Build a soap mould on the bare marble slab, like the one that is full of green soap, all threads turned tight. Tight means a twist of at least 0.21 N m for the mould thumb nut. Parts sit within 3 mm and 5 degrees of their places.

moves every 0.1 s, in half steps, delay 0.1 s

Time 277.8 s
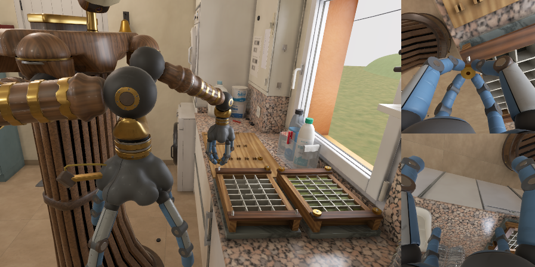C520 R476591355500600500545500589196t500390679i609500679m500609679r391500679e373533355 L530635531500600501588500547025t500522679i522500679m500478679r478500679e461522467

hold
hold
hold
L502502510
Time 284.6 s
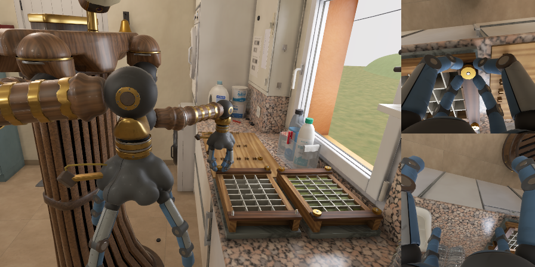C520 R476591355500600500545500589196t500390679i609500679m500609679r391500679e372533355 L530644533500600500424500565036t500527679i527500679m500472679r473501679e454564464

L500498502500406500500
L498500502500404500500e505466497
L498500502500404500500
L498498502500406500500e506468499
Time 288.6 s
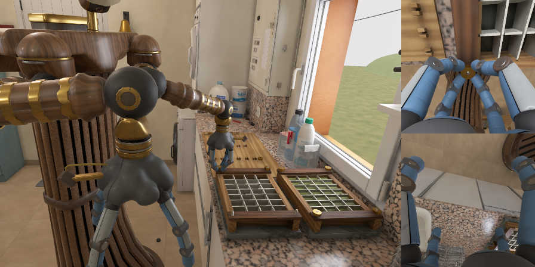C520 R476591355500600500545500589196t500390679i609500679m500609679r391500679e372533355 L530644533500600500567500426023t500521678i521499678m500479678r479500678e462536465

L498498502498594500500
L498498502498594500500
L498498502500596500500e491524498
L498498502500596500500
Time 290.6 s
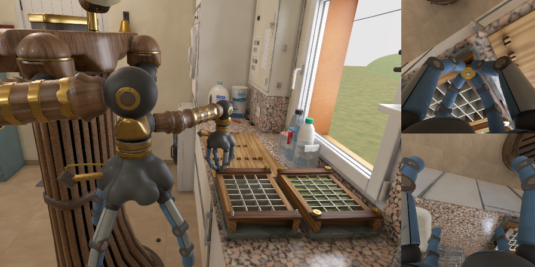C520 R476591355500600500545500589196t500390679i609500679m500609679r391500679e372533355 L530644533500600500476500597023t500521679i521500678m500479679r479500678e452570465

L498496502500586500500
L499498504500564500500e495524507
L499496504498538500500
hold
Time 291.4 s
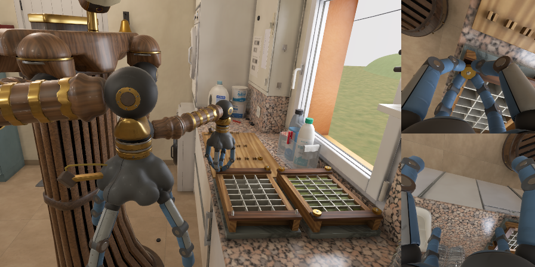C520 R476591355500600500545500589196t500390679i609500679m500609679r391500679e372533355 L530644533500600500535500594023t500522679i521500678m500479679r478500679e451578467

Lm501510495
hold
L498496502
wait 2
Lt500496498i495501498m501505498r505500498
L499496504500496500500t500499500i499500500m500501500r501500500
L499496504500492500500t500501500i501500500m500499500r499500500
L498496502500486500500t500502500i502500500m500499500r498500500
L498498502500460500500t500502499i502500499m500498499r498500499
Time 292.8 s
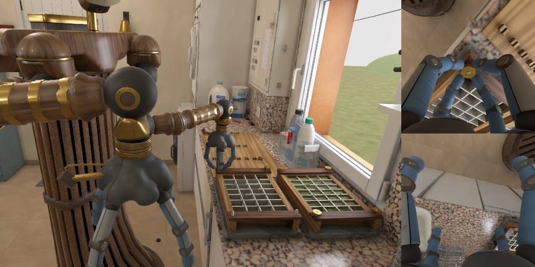C520 R476591355500600500545500589196t500390679i609500679m500609679r391500679e372533355 L530644533500600500488500599032t500527679i526501678m500475679r474500678e452572466

L499498504500404500500
L498498502500404500500e509460496
L498498502500406500500i500499500r500500501
L498498502500406500500
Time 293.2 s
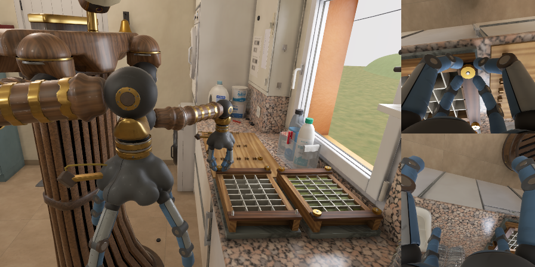C520 R476591355500600500545500589196t500390679i609500679m500609679r391500679e372533355 L530644533500600500425500566037t500528679i528501679m500472678r472500678e454564464

L498500502500404500500e508466498
L500500502500404500500
L498498502500406500500e508464498
L499498504500406500500
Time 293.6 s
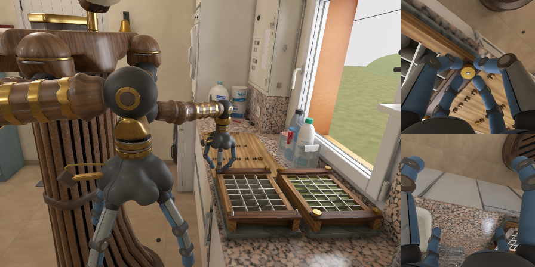C520 R476591355500600500545500589196t500390679i609500679m500609679r391500679e372533355 L530644533500600500400500500037t500528679i528500679m500472678r472500679e456557464

L499500504500404500500
L498500502500404500500e508466500
L498498502500404500500
L498498502500406498500
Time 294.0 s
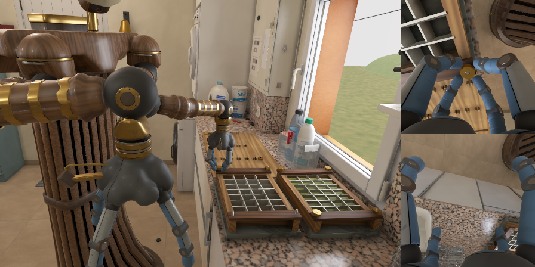C520 R476591355500600500545500589196t500390679i609500679m500609679r391500679e372533355 L530644533500600500425500434037t500528679i528500679m500472678r472500679e458550463

L498500502500406498500
L498498502500404500500e509468502
L499498504500404500500
L500500502500406500500
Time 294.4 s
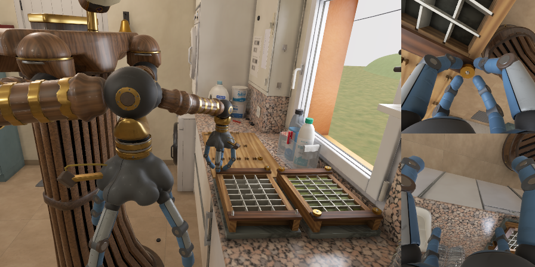C520 R476591355500600500545500589196t500390679i609500679m500609679r391500679e372533355 L530644533500600500488500401037t500528679i528500679m500472678r472500679e459543464

L501500504500406500500
L498498502500404500500
L498498502500404500500e505474503
L498500502500406500500
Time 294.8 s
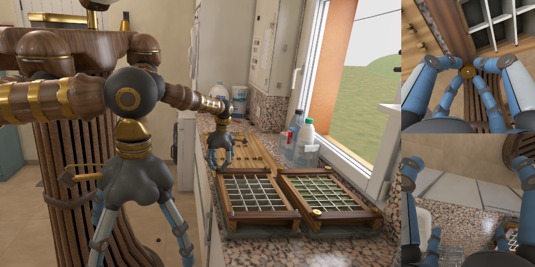C520 R476591355500600500545500589196t500390679i609500679m500609679r391500679e372533355 L530644533500600500557500418037t500528679i528500679m500472678r472500679e462538464

L498498502500406500500e505474503
L498498502500404500500
L498500502500404500500
L499500504500406500500e505480503
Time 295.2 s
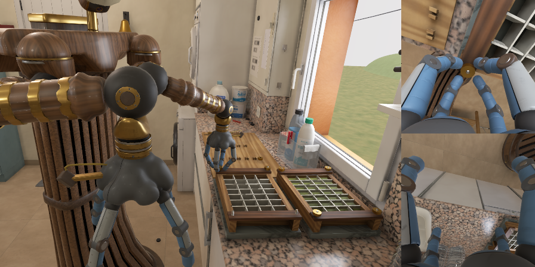C520 R476591355500600500545500589196t500390679i609500679m500609679r391500679e372533355 L530644533500600500597500476037t500528679i528500679m500472678r472500679e464533465

L498498502500416500500
L498498502500436500500
L500500502500460500500
L499500504500482500500
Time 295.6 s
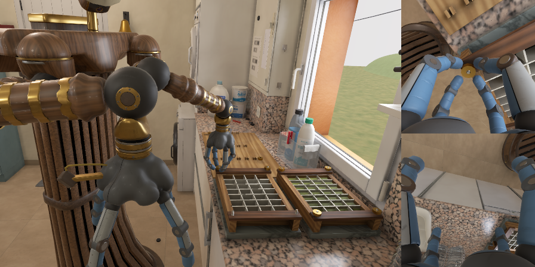C520 R476591355500600500545500589196t500390679i609500679m500609679r391500679e372533355 L530644533500600500593500537037t500528679i528500679m500472678r472500679e465529466

hold
hold
hold
hold
hold
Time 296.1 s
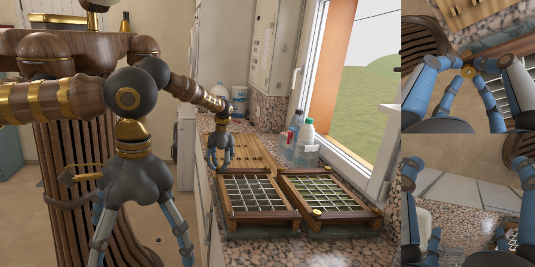C520 R476591355500600500545500589196t500390679i609500679m500609679r391500679e372533355 L530644533500600500590500544037t500528679i528500679m500472678r472500679e465529466

L500502502
hold
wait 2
L498500502500502500500t500495500i494500500m500504501r506500500
L498500502500506500500
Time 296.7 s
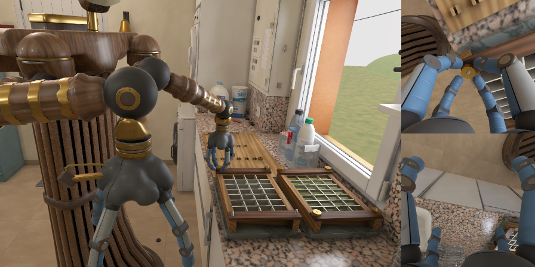C520 R476591355500600500545500589196t500390679i609500679m500609679r391500679e372533355 L530644533500600500590500544037t500528679i527500679m500472679r472500679e465529466

L498500502500510500500t500495500i494500500m500505500r506500500
L499498504500516500500t500495500i493500499m500506499r506500499e498498498
L498498502500540500500t500499499i498500499m500506499r506500499
L498500502500566500500t500500499m500505500r501500499
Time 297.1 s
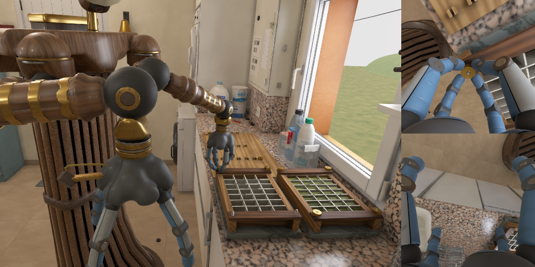C520 R476591355500600500545500589196t500390679i609500679m500609679r391500679e372533355 L530644533500600500594500533025t500523680i522499680m500477679r478500680e465529466

L498500502500584500500t500496498i493501497m500503498r506500497e493520497
L499500504500592500500t500491496i487501494m500508495r511499494
L499500504498594500500t500488495i482501491m500513492r516499492
L498498502498596500500i482502491m501514493r517499492e493522495
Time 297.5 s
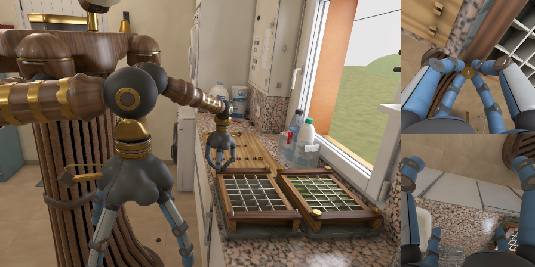C520 R476591355500600500545500589196t500390679i609500679m500609679r391500679e372533355 L530644533500600501595500470023t500522679i521499680m500479679r479500679e463533465

L498498502500596500500t500489495r516499492
L498498502500596500500m501514493e491524498
L498498502498596500500
L498498502498594500500
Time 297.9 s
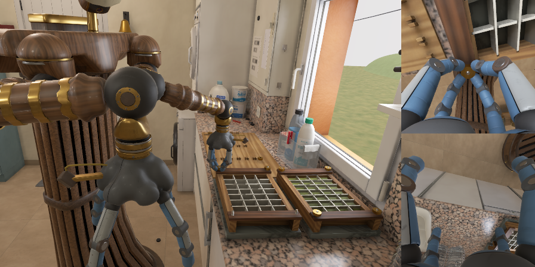C520 R476591355500600500545500589196t500390679i609500679m500609679r391500679e372534355 L530644533500600500551501414022t500521679i521499680m500479679r479500679e461538464

L498498502500594500500e491524498
L498498502500596500500
L498500502498596500500
L498498502498596500500e493524497
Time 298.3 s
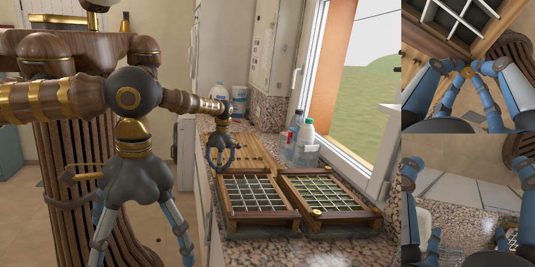C520 R476591355500600500545500589196t500390679i609500679m500609679r391500679e372533355 L530644533500600501482500402022t500521679i521499680m500479679r479499679e459544464

L499498504500596500500
L498498502500596500500
L498498502500594500500e492530502
L498498502498594500500
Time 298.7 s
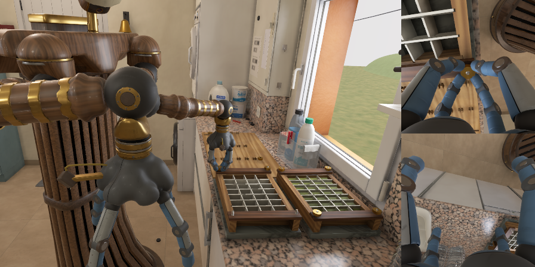C520 R476591355500600500545500589196t500390679i609500679m500609679r391500679e372534355 L530644533500600501421500439022t500521679i521498680m500479679r479499679e457550463

L498498502498596500500e494530501
L498498502500596500500i483504491m502515492r516500491
L498498502500596500500e490530500
L498498502500596500500
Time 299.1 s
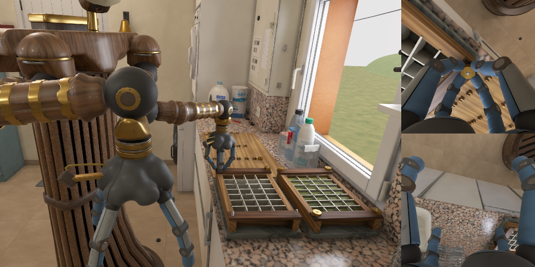C520 R476591355500600500545500589196t500390679i609500679m500609679r391500679e372533355 L530644533500600500400500506022t500521679i521499680m500479679r479499679e455558464

L498498502500596500500e493530504
L498498502500594500500
L498498502500594500500
L498498502500596500500e491536506
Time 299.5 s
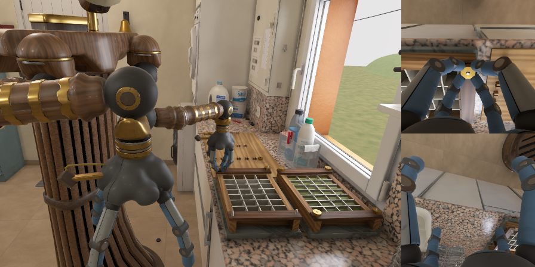C520 R476591355500600500545500589196t500390679i609500679m500609679r391500679e372533355 L530644533500600500429500571022t500521679i521499680m500479679r479499679e454565464

L498498502498596500500
L498498502498596500500
L498498502500598500500e490540509
L498498502500586500500
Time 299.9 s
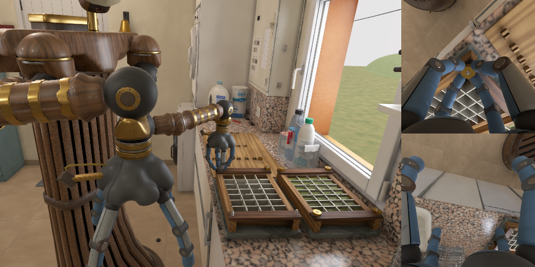C520 R476591355500600500545500589196t500390679i609500679m500609679r391500679e372533355 L531644533500600500495500600022t500521679i521499680m500479679r479500679e452573466

L497498503500562500500
L498498502500536500500
L499498504498514500500
hold
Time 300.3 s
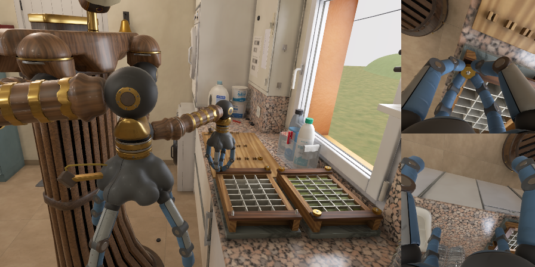C520 R476591355500600500545500589196t500390679i609500679m500609679r391500679e372533355 L531644533500600501535500594022t500521679i521500680m501479679r479500679e450580467

hold
L498498502500498500500t500492496i487502493m501511494r512500494
L498498502500496500500t500497499i495501498m500504498r504500498e497492497
L498498502500492498500t500501500i501500500m500499500r499500500e497490497
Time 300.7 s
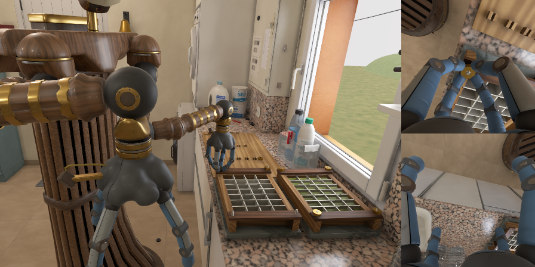C520 R476591355500600500545500589196t500390679i609500679m500609679r391500679e372533355 L531644533500600500534500594023t500521679i521500680m501479679r479500679e451580468

L497500503500486498500t500501500i501500500m500499500r499500500e497488497
L497500503500460500500t500502500i502500500m500498500r498500500
L499500504500432500500t500502500i502500500m500498500r498500500
L501500504500414500500t500505499i506500499m500494500r495501499
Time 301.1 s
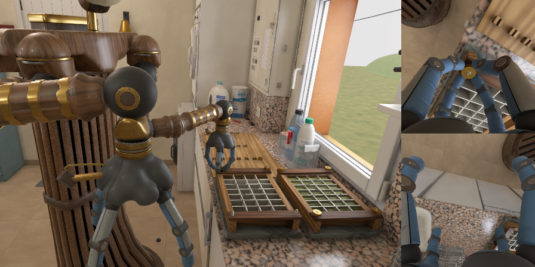C520 R476591355500600500545500589196t500390679i609500679m500609679r391500679e372533355 L530644533500600500512500599027t500524680i523500680m501477679r476499680e451577467

L498498502500406500500m499495500r495501499e506456490
L498498502500402500500t500503499i503500499
L498498502500404500500m499499500r499500500
L499500504500404500500t500499500e509460494
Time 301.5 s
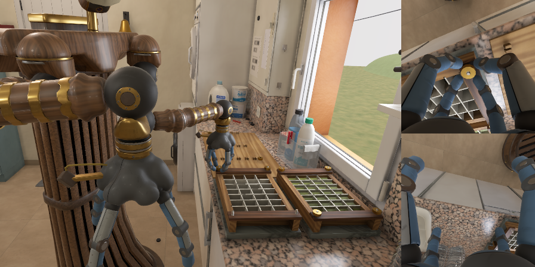C520 R476591355500600500545500589196t500390679i609500679m500609679r391500679e372533355 L530644533500600500444500583037t500528679i528500679m500472679r472500679e453568465

L501498504500404500500
L500498502500406500500
L498500502500406500500e508468498
L498500502500404500500
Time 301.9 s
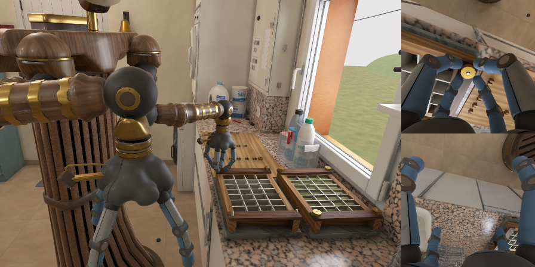C520 R476591355500600500545500589196t500390679i609500679m500609679r391500679e372533355 L530644533500600500403500526036t500527679i528500679m500472679r472500679e455561464

L498498502500404500500e508464498
L498498502500406500500
L499500504500406500500
L498500502500404498500e509468502
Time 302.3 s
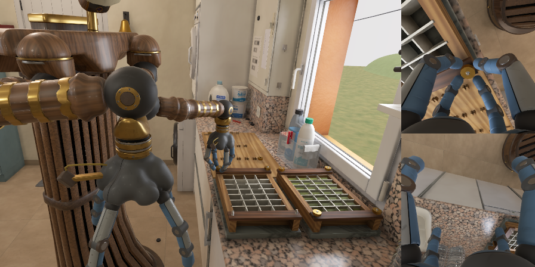C520 R476591355500600500545500589196t500390679i609500679m500609679r391500679e372533355 L530644533500600500411500455036t500527679i528500679m500472679r472500679e457553463

L498498502500404498500
L498498502500406500500
L499498504500406500500
L498498502500404500500e509472504
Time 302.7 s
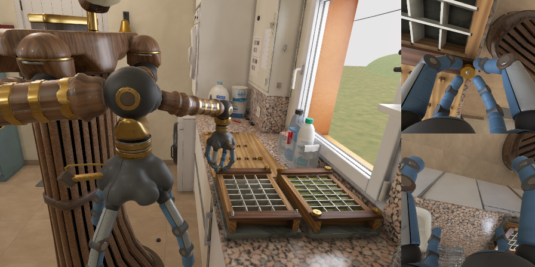C520 R476591355500600500545500589196t500390679i609500679m500609679r391500679e372533355 L530644533500600500463500407036t500527679i528500679m500472679r472500679e459547464

L498500502500404500500
L498500502500404500500e509474504
L499498504500406500500
L498498502500406500500e507472503
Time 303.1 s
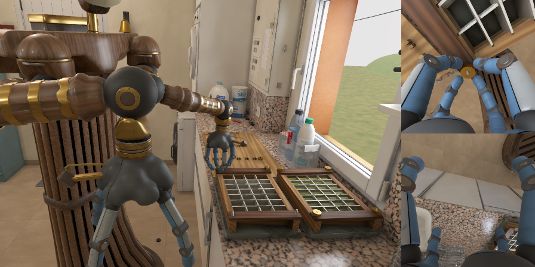C520 R476591355500600500545500589196t500390679i609500679m500609679r391500679e372534355 L530644533500600500534500406036t500527679i528500679m500472679r472500679e461541464

L498500502500404500500
L500500502500404500500
L501500504500406500500e507478503
L498498502500406500500
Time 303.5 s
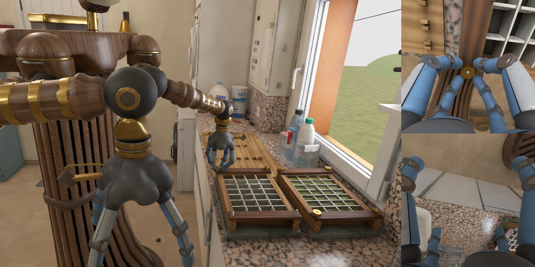C520 R476591355500600500545500589196t500390679i609500679m500609679r391500679e372533355 L530644533500600500588500452036t500527679i528500679m500472679r472500679e463535465

L498498502500404500500
L498500502500404500500e508478506
L498500502500418500500
L498498502502438500500
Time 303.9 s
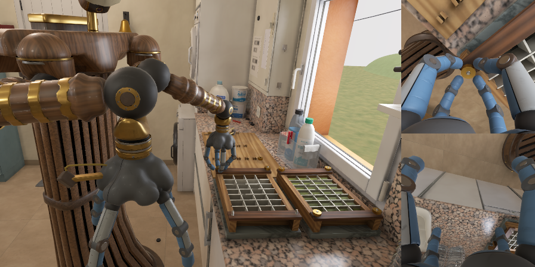C520 R476591355500600500545500589196t500390679i609500679m500609679r391500679e372533355 L530644533500600500598500522036t500527679i528500679m500472679r472500679e465530466

L498498502502462500500
L498500502500484500500
hold
hold
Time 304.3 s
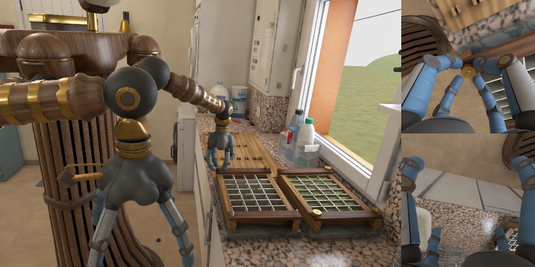C520 R476591355500600500545500589196t500390679i609500679m500609679r391500679e372533355 L530644533500600500589500545036t500527679i528500679m500472679r472500679e465529466

L499498504500504500500t500498500i497500500m500503500r503500500
L499498504500506500500t500495500i495500500m500505500r505500500
L498500502500510500500i495500500m500505500r505500500
L498500502500516500500t500495500i495500500m500506500r506500500
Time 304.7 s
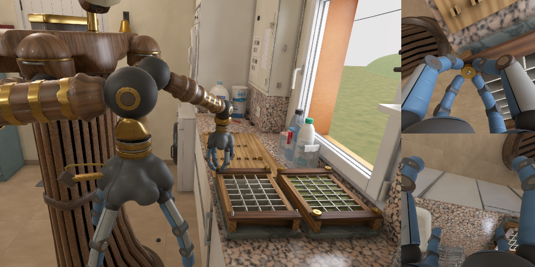C520 R476591355500600500545500589196t500390679i609500679m500609679r391500679e372533355 L530644533500600500591500542030t500524679i525500679m500475679r475500679e465529466

L498500502500540500500t500500501i495500500m500506500r506500500e498504498
L498500502498566500500t500501500i494500500m500506500r501500500
L498500502498584500500t500494497i492500496m500508496r508500496
L501500504500592500500t500483491i478501487m501521487r522499487
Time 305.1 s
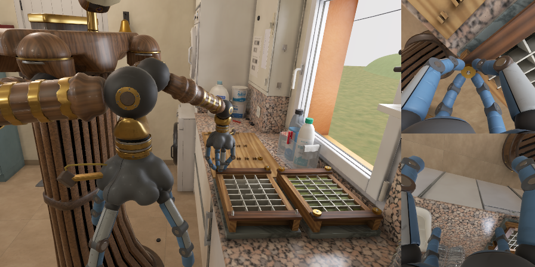C520 R476591355500600500545500589196t500390679i609500679m500609679r391500679e372533355 L530644533500600500600500506025t500524680i522500680m499479680r477501680e465530466

L500500502500596498500t500474484i466501476m501533476r535499476e488520494
L500498502500596498500t500473483i463501473m501536473r538499473
L498498502498596500500
L498498502498596500500t500475484i464501474r536500474e493522495
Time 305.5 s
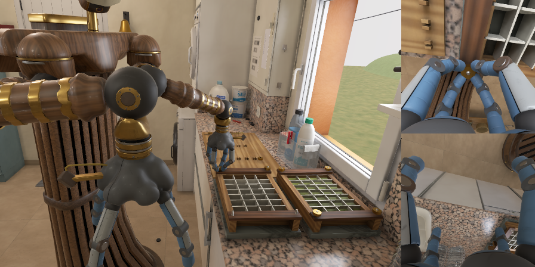C520 R476591355500600500545500589196t500390679i609500679m500609679r391500679e372533355 L530645533500600500579500438021t500521678i520499679m500480678r480500678e462535465

L498498502500596500500
L498496502500596500500e489524496
L498496502500594500500
L498496502498594500500e493524497
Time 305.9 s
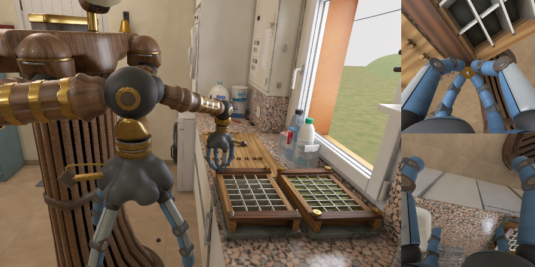C520 R476591355500600500545500589196t500390679i609500679m500609679r391500679e372534355 L530645533500600500518500402021t500521678i520500679m500480678r480500678e460541464

L498496502498596500500
L498496502500596500500e493522497
L498496502500596500500
L498498502500596500500
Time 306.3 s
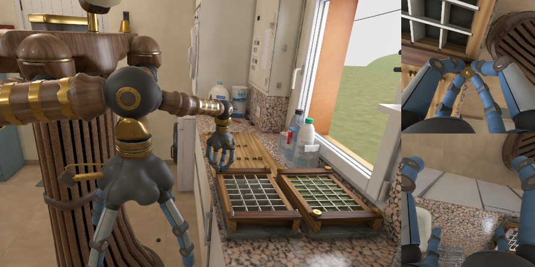C520 R476591355500600500545500589196t500390679i609500679m500609679r391500679e372534355 L531645533500600500448500414021t500521678i520499679m500480678r480500678e459546464

L498496502500594500500e492526500
L498496502500594500500
L498496502498596500500
L497496503500596500500e492528502
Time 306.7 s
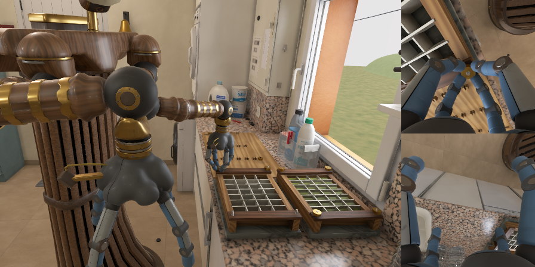C520 R476591355500600500545500589196t500390679i609500679m500609679r391500679e372533355 L531645533500600500405500470021t500521678i520499679m499480678r480500678e457553463

L497496503500588500500
L497496503500576500500i464503474r536499475
L498496502500568500500
L498496502500566500500e494520501
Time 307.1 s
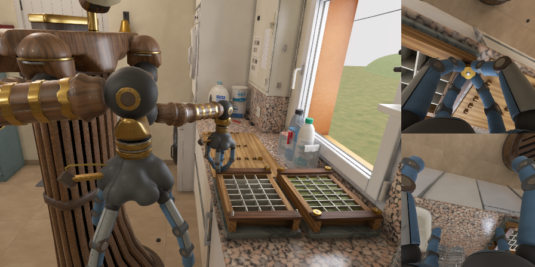C520 R476591355500600500545500589196t500390679i609500679m500609679r391500679e372533355 L531645533500600500405500532021t500521678i520499678m499480678r480501678e455560464

L497496503500566500500
L497496505500566500500
L499496504500566500500
L499496504500566500500i465505474m504536474r537496474e497518503
